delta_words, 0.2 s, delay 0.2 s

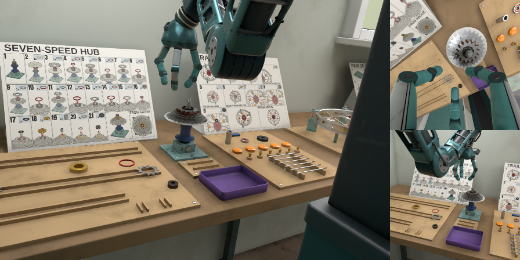R -32 161 864, 0 100 0, 84 0 -54, 52, tips 0 -37 152, 28 16 152, -28 16 152. Base. Camera 367, 4 32 95, 99 -11 0

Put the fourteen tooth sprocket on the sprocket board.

R right 34 down 11 away 31 cw 2 open 7t500499501i504502501m496502501 B500500500
